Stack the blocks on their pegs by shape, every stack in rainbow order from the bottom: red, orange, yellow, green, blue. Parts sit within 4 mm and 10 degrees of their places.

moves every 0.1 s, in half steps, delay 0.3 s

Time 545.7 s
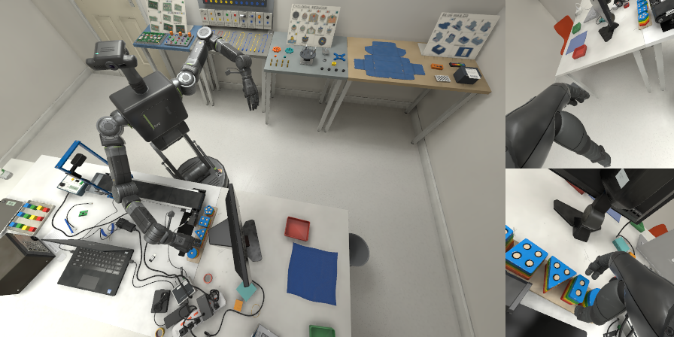C562 R406761285500600500597500475056t515511625i524582626m506583626r490542561l479540555e322723339 L485714482500600499470501595096t515512623i521394624m504394625r487393622l472396602e424660558

R438434506r500501501
R445442505r500501501l500501501
R456456503l500500501
R467468502l500500501
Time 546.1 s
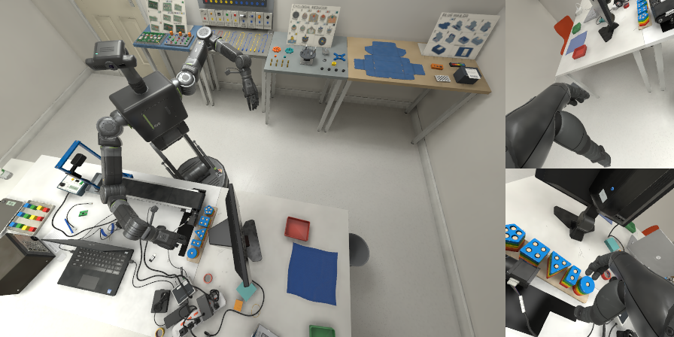C562 R392746286500600499597500474056t515511625i524582626m506582626r490540565l479538558e309720337 L485714482500600499470501595096t515512623i521394624m504394625r487393622l472396602e424660558

R484484503
R496494499
hold
hold
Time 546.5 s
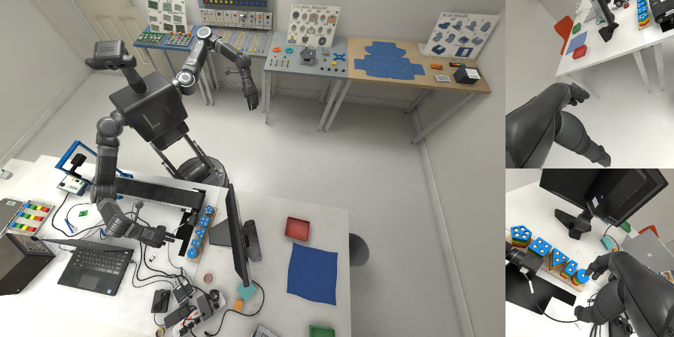C562 R383737288500600500597500474056t515511625i524582626m506582626r490541566l479539559e303717336 L485714482500600499470501595096t515512623i521394624m504394625r487393622l472396602e424660558

hold
hold
hold
hold
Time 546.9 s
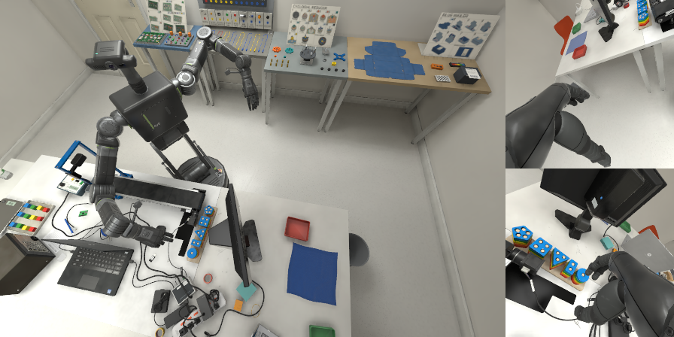C562 R383737287500600500597500475056t515511625i524582626m506582626r490541566l479539559e304717336 L485714482500600499470501595096t515512623i521394624m504394625r487393622l472396602e424660558

hold
hold
hold
hold
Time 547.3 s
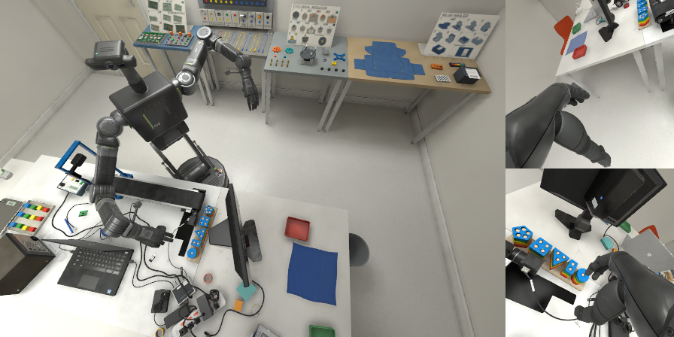C562 R383737287500600500597500475056t515511625i524582626m506582626r490541566l479539559e304717336 L485714482500600499470501595096t515512623i521394624m504394625r487393622l472396602e424660558

hold
hold
